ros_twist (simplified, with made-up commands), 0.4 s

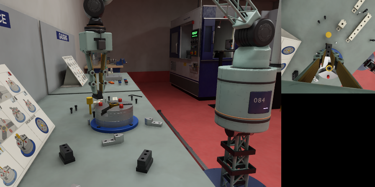R 114 -817 145, 1 -1 -100, -48 88 -1, 22. Camera 977 -755 307, -96 15 -22, 15 99 -1

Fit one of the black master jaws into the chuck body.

twist: {linear: {x: -0.025, y: 0.027, z: -0.053}, angular: {x: 0.00, y: 0.00, z: 0.04}}
gripper: {position: 0.012}
